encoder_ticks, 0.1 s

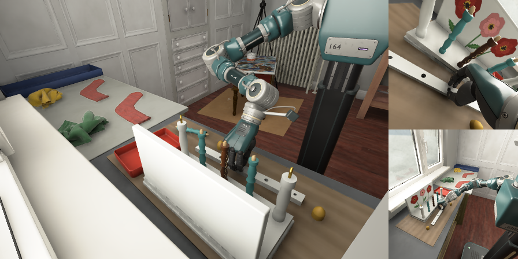R joints 52 44 -76 111 26 -74 72, 527 -98 37, -1 0 -100, 100 -3 -1, 13, tips 15 32 124, 23 58 124, 6 61 125, -10 43 56, -22 42 51. Torso joints 711. Base. Camera 952 134 484, -59 -59 -55, -68 73 -5
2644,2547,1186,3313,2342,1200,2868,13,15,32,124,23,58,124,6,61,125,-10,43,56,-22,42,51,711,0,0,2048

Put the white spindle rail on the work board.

2645,2548,1187,3315,2343,1199,2868,0,16,37,121,23,62,124,6,61,123,-10,42,59,-21,40,53,711,0,0,2048
